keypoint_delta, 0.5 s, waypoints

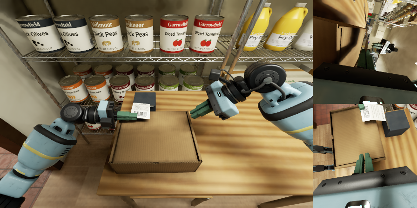R 135 321 283, -63 78 8, -1 -11 99, 5. L -88 362 305, 98 15 8, 15 -99 1, 0. Base. Head 0 44. Camera 1309, 0 69 72, 100 0 0

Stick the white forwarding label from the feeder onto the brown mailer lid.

R500500500500501496500500505 L501501433498512501498503502 B500500500 E500500
